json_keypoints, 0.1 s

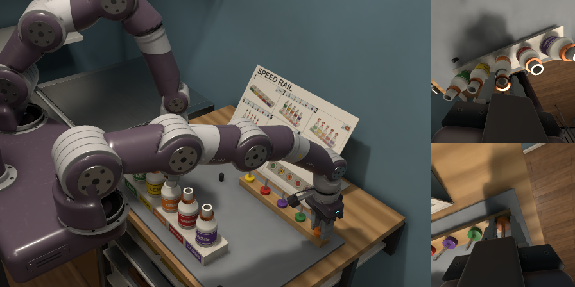R 626 -312 901, 8 -2 -100, -20 -98 0, 31. L 364 -6 1023, -3 2 -100, -54 -84 0, 35. Base. Camera -188 -831 1806, 53 63 -57, 78 -62 4
{"right": {"points": [616.4, -309.4, 1020.6, 631.3, -287.1, 900.9, 621.3, -336.8, 901.1]}, "left": {"points": [367.8, -9.0, 1143.2, 349.5, -29.3, 1023.1, 378.8, 17.0, 1023.4]}, "base": [0.0, 0.0, 0.000]}

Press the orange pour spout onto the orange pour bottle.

{"right": {"points": [616.1, -308.7, 1021.0, 628.4, -301.5, 901.4, 624.4, -321.1, 901.5]}, "left": {"points": [364.9, -6.6, 1140.3, 358.1, -14.0, 1020.3, 369.1, 3.3, 1020.4]}, "base": [0.1, 0.1, 0.000]}
